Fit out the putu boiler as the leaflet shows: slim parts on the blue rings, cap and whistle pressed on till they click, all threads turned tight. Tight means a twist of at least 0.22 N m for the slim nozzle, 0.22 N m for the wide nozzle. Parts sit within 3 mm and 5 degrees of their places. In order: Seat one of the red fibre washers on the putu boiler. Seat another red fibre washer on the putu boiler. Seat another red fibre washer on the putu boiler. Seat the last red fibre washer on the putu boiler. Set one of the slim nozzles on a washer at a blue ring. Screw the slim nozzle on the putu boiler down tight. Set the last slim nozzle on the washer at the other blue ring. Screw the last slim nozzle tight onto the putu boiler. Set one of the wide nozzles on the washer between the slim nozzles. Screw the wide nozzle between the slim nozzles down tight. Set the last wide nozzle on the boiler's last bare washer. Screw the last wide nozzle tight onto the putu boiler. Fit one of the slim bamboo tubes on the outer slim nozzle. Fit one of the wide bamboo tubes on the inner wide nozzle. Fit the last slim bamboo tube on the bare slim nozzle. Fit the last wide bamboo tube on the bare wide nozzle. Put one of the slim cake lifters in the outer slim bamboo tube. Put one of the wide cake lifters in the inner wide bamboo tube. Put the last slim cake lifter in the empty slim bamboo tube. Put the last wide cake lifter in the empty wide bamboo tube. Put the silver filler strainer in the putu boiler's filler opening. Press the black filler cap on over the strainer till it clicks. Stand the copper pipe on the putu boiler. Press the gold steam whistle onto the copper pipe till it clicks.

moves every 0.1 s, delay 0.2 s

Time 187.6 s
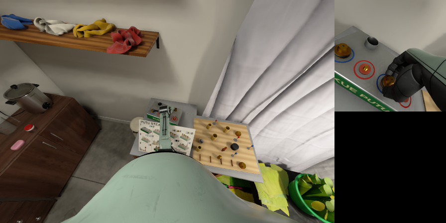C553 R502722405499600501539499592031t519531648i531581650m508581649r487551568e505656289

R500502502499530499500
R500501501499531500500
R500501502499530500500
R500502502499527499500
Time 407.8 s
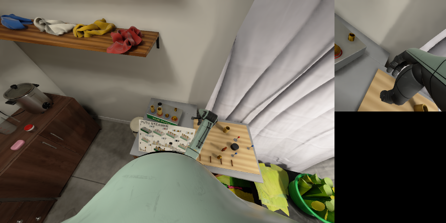C554 R570703374500600501520499598055t520520648i531593650m508593649r487548580e526661271

R501519453
R500526455
R499529457
R498528460499499500500
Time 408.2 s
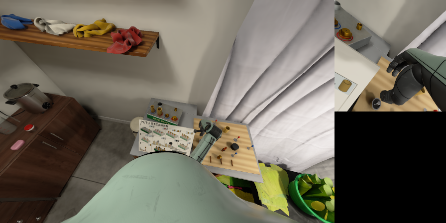C553 R570708355500600501520499598055t520520648i531593650m508593649r487548580e520665259

R498525466
R499520473
R500515481
R500510489
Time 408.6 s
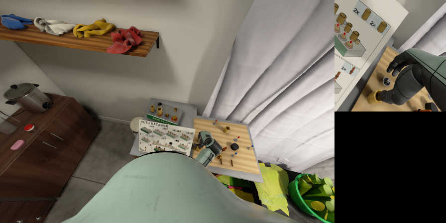C553 R569719337500600501520499598055t520520648i531593650m508593649r487548580e511667248

R501506495
R501503499
hold
hold
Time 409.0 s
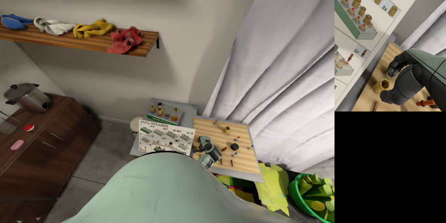C554 R569723331500600500520500598055t520520648i531593650m508593649r487548580e508667245

hold
hold
R502503500
hold
R501503501
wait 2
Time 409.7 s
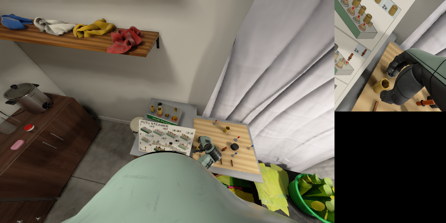C554 R569723331500600500520500598055t520520648i531593650m508593649r487548580e508667245

hold
R502509499t500503500i500497500m500497500
R502516499t500505500i500495500m500496500
R501520500
R501519501i499499500m500499500
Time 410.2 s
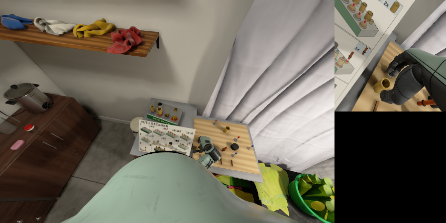C553 R569726330500600500520500598050t520522648i531591650m508591649r487548580e508667245

R501515500t500508499i499497500m500497500r500501497
R501510500t500499500i500499500m500500501r500501500
R501506500501500500500t500505500i500496500m500497500r500500499
Rt499496500i500501500m500500501r500499502
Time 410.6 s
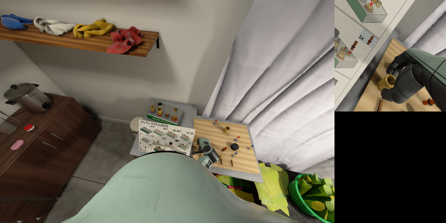C554 R569732330500600500520500598041t520528648i530587650m508588649r487549578e508667245

Rt500498500i500501500
Rm500501500r500500501
Rt500501500i500498500m500498499
Rt500504500i500495500m500494499
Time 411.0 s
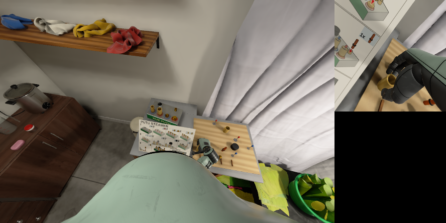C554 R569732330500600501519499598044t520525648i531588650m508588650r487548580e508667245

Rm500495500
Rt500504500i500495500m500496500
Rt500503500i500495500m500496500
Rt500503500m500495500
Rt500503500i500495500
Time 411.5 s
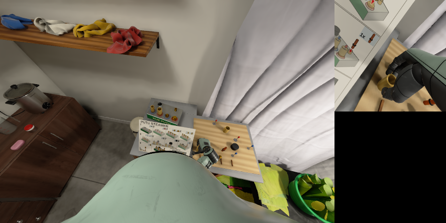C554 R569732330500600501519499598034t520529648i530582650m508582650r487548580e508667245

Rt500499500i500495500m500501500
Ri500499500m500499500
Rt500507499i500498499m500496499r500500499
Rt501516497i499496498m500492498r500500496
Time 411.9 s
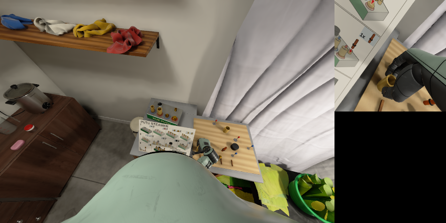C554 R569732330500600501519499598031t520529649i531577650m508580650r487548580e508667245

Rt501514497m500494498
R502501501t501513497i499494499m499493498r500500496
R502496501t500513497m499492497r500500497
R501488502i499493498r500500497
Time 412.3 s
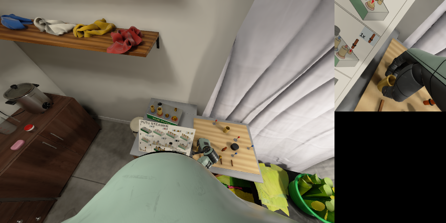C554 R569732330500600501519500598027t520532648i530577649m508579650r487548576e508667245

R502480507t500513497r500500497
R502473515t501514497m500492497r500501497
R503467525r500501497
R504464532r500501497
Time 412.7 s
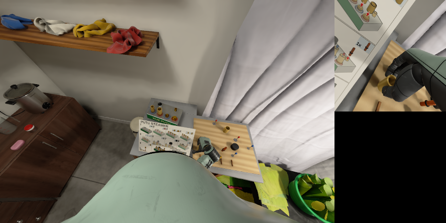C553 R569724333500600501519499598027t520532648i530576649m508579650r487549573e509667246

R503462535t501516496i499493498m500491497r500501497
R502462536t501517496
R502464538r500501498
R500469541t501518495i499492498m500490497r500502499
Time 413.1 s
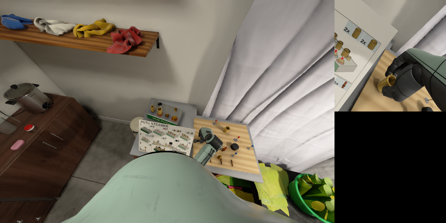C554 R569707347500600500520500598027t520532648i530576649m508579650r487550569e517666256

R498479546
R495490550
R490499551
R484504550
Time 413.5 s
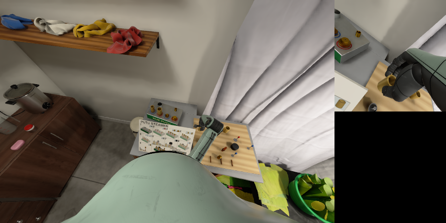C553 R569695363500600500520500598026t520532648i531576649m508579650r487552567e524663267

R476507548
R470508543
R463509536
R457508530
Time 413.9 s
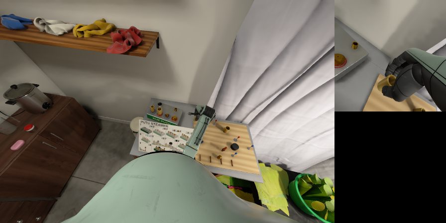C554 R559696387500600499520501598026t520532648i531576650m508579650r487552567e526657283

R453508524
R451508519
R450507513
R449508510
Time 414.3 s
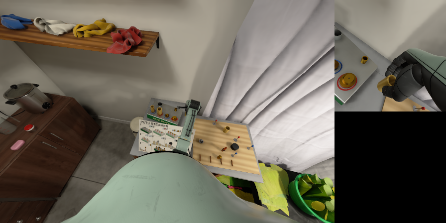C554 R539699399500600500520500598026t520532648i531576650m508579650r487552567e519656288

R450510508
R452511506
R459511504
R468510503
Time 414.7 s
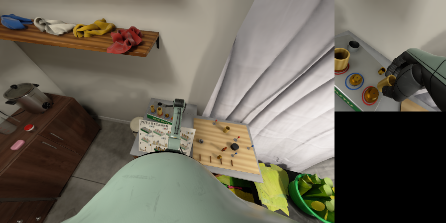C554 R516702404500600500520500598026t520532648i531576650m508579650r487552567e511657289

R478508501
R486506501
R494504501
hold
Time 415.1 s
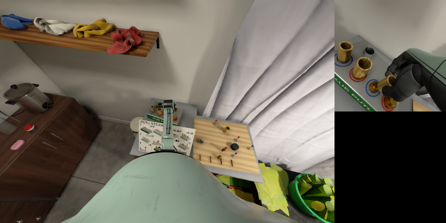C554 R503705404500600500520500598026t520532648i531576650m508579650r487552567e507657288

hold
hold
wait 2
R501500500
hold
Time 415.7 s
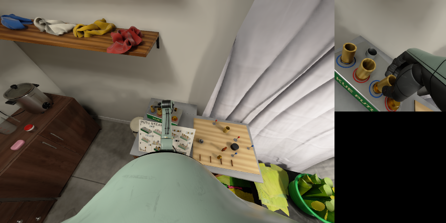C554 R502706404500600500520500598026t520532648i531576650m508579650r487552567e507657288

hold
hold
R501504502
R501506503
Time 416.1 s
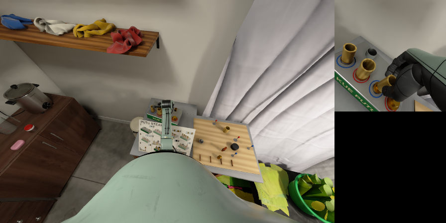C554 R502705404500600501520499598026t520532648i531576650m508579650r487552567e507657288

R501507502
R501508501
R501510500
R501510500
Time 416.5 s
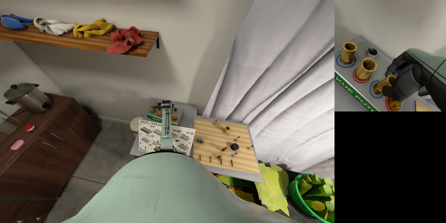C554 R501708405500600500520500598026t520532648i531576650m508579650r487552567e507656289

R501509500
R501507500t500517495i499493498m499489495
hold
hold
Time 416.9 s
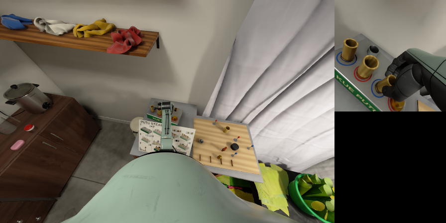C554 R501711405500600500520500598026t520532648i531576650m508579650r487552567e507656289

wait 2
Rt500513497i499495499m500492497
R502502501499501501500t500505499i500498499m500497499
Rt500499500i500501500m500501500
R502502500500501500500
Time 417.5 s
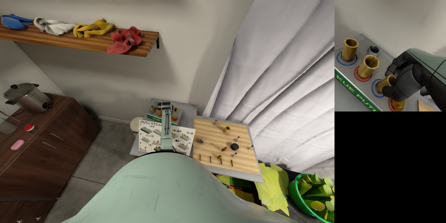C553 R501711405500600500520500598026t520532648i531576650m508578649r487552567e507657289

R501502500500502500500i500501500m500501500
R501501500t500499500i500501500m500501500
R502495501t500497500i500503500m500503500
R504489500t500493500i500510500m500508500r500498503
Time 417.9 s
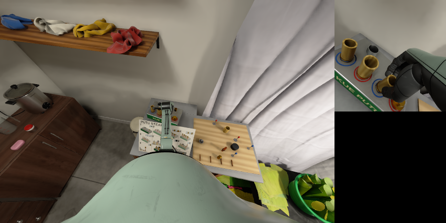C554 R501711405499600500522500598030t520530648i531578649m508580650r487552567e506656289

R510485499500501500500t500490500i500513500m500510500r500497507
R518486498500503500500t500490500i500513500m500511500r500497508
R530490496500504500500t500494500r500498508
R540495494499505500500t500498500r500499505
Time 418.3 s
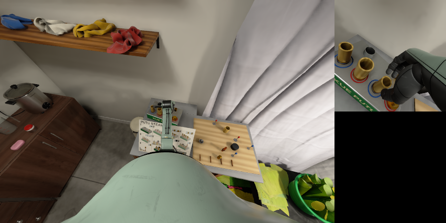C554 R505705405500600500524500597051t520520648i531590650m508590650r487549574e508657289

R547496493499506500500r500500504
R552495493500507500500
R554496492500507500500
R553496491499507500500
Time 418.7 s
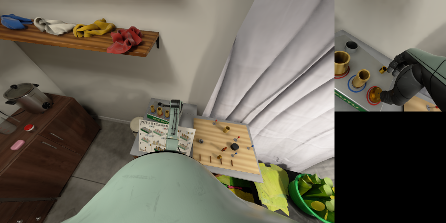C554 R525702402499600500533500594057t520518648i531594650m508594650r487548579e513657287

R553495491499507500500
R553495491500508499500
R553495491500508499500
R553495491500507499500
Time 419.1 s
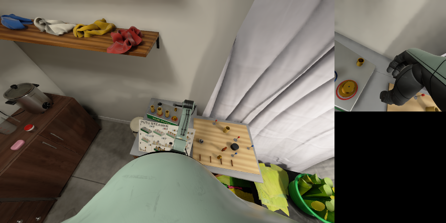C554 R549699397499600500544500590057t520518648i531594650m508594650r487549580e521656287

R552496491500507500500
R552496490500507500500
R553495490499507499500
R553496490499507499500
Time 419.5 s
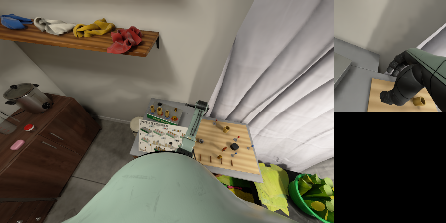C554 R572696393499600501553500585057t520518648i531594650m508594650r487549580e529654289

R553496490500507499500
R553496489500507500500
R553495489500507500500
R552496489500507499500
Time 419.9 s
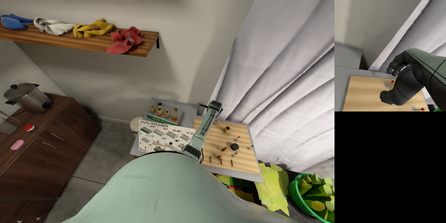C554 R595693388499600500562501578057t520518648i531594650m508594650r487549580e539650291

R552497489500507499500
R552496489500507499500
R552496489500507499500
R551497490500507499500
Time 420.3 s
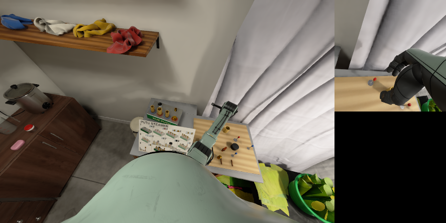C554 R618690382499600500571500571056t520518648i531594650m508594650r487549580e550643293

R545497491500506499500
R537498493500504500500
R526500496500503500500
R518500499500502499500
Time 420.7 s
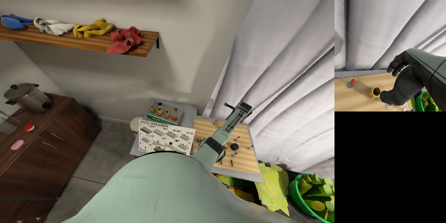C554 R637688377499600500577501564056t520518648i531594650m508594650r487549580e561635295

R510502501
R505503502
hold
hold
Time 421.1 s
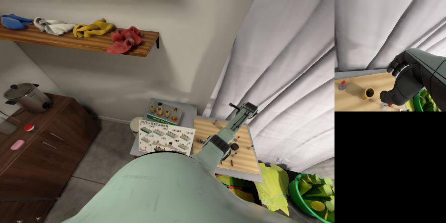C554 R641688377499600500578500563057t520518648i531594650m508594650r487549580e563632296

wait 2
R503504504
hold
R504503503
hold
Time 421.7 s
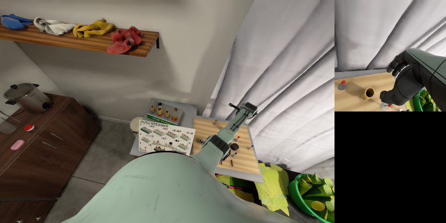C554 R641688377500600500578500563057t520518648i531594650m508594650r487549580e563632296

hold
hold
R503507503
R503513503e485524496
R503519502e485533495
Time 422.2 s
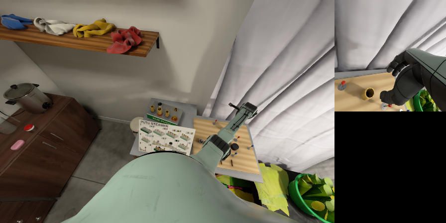C554 R641688377500600500578500563057t520518648i531594650m508594650r487549580e563632296

R503525502e484537495
R504529503e485536495
R503528503e485536496
R503524502e485536495
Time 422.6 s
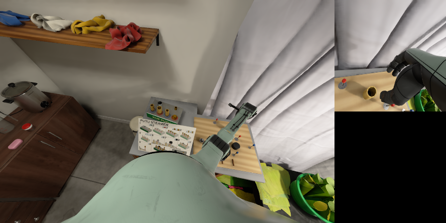C554 R641689377500600500578500563057t520518648i531594650m508594650r487549580e563633296

R503522502e485535495
R503522502e485534496
R503522503e486534496
R503522503e486534496
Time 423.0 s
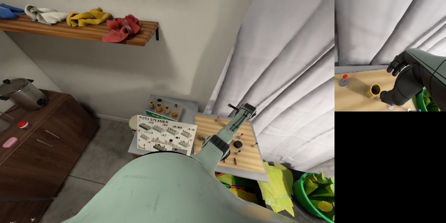C554 R640690377500600500578500563057t520518648i531594650m508594650r487549580e563634296

R503523502e486534496
R503522502e486534496
R503522502e486534496
R504521502e486534496
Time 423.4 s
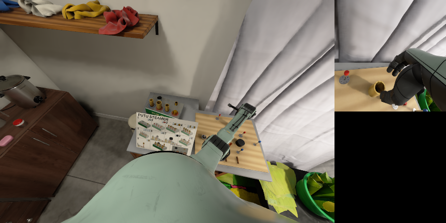C554 R640690377500600500578500563057t520518648i531594650m508594650r487549580e562633296

R503519502e486534496
R503513502e486529496
Re487520496
hold
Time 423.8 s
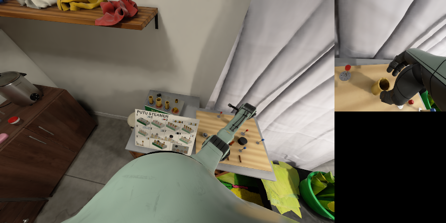C554 R640689377500600500578500563057t520518648i531594650m508594650r487549580e562634296

hold
hold
R503511503
R503518503
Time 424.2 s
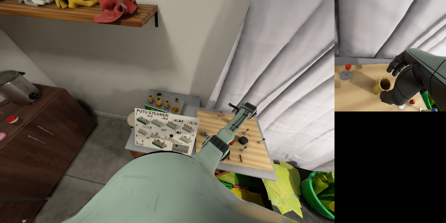C553 R640688377500600500578500563057t520518648i531594650m508594650r487549580e562633296

R503521503
R504520503
R504516502
R503512502
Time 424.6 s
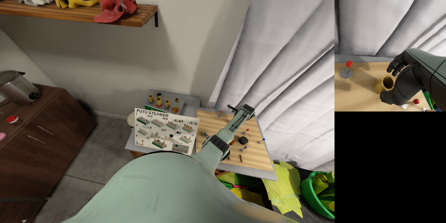C554 R640694377499600500578500563057t520518648i531594650m508594650r487549580e563632296

R503508503
hold
hold
hold
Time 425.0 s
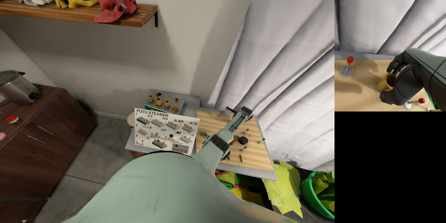C554 R640698377500600500578500563057t520518648i531594650m508594650r487549580e563632296

Rt500504500i500497500m501497500
Rt500505500i500495500m501495500
hold
Rt500504500i500496500m500495500
Rt500503500i500496500m500495500
Rt500503500i500496500m500495500
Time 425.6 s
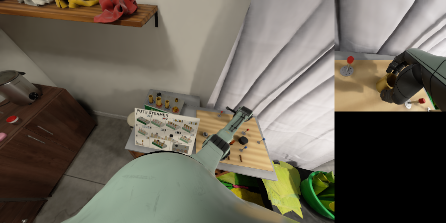C554 R640697377500600500578500563048t520522648i531589650m509590650r487549580e563632296

Rt499503500i500496500m500495500
Rt499499500i500496500m499500500
Ri500496500m500501500
Rt500501500i500501500m500499500
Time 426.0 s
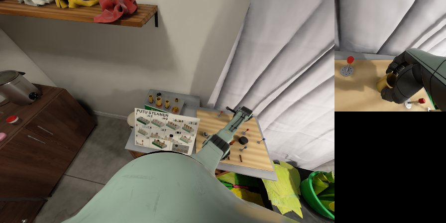C554 R640697377500600500578500563041t520525649i531585650m509585650r487549580e563632296

Rt501509499i499499500m500495499r500500499
Rt501516498i499496499m500492498r500500496
Rt501520496i499492498m499490497
Rt501515497i499494499m500491497r500500496
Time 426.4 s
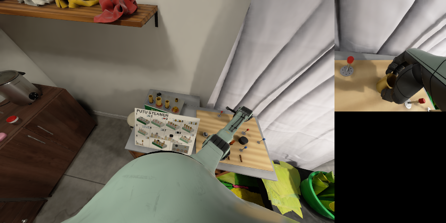C554 R640697377500600500578500563041t519525649i531584650m508585650r487549580e563632296

R503500502t500512498r500500497
R503494502r500500497
R498487503r500500497
R491482505499499500500t500513497r500501497
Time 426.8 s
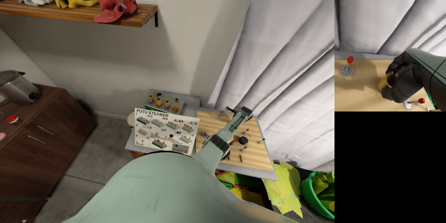C554 R640697377500600500578500563038t520527649i530583650m508585650r487549575e562632296

R481482507499497500500t500514497r500501497
R470482509500495500500t500516496i500493498m500490497r500501497
R461482510500495500500t500518496m500489497r500501497
R457481511499495501500t500519496i499492498
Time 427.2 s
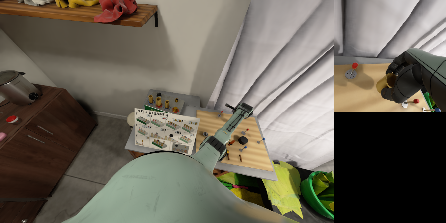C554 R633688378500600500576500565038t520527649i530582650m508584650r487550570e556638295

R455481512499494501500m499489497r500501498
R454481512499494501500r500501499
R455481511499494501500
R455480511500494501500
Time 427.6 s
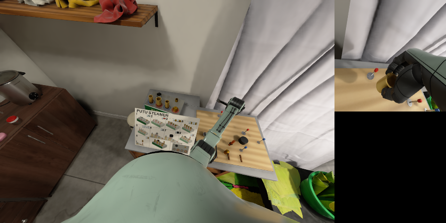C554 R613678383501600500570499571037t519527649i531582649m508584650r487551568e546645294

R454481510500494501500
R454482510499493501500
R453486511499493501500
R451490511499494501500
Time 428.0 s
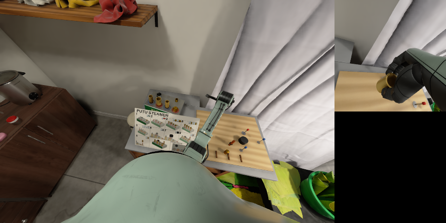C554 R592669387501600501564499577037t519527649i531582649m508584650r487551567e538648294

R450494510499494501500
R450498510500493501500
R449501510500493501500
R449502509499493501500
